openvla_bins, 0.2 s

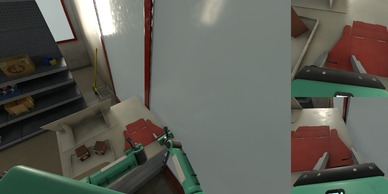R 105 267 931, -32 -13 94, 85 -47 22, 77. L -105 352 851, -36 17 92, 86 -32 40, 77. Base. Head 12 44. Camera 865, 0 -72 -70

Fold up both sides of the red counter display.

125 127 124 139 143 112 174 130 124 126 115 112 145 179 128 128 128 128 128
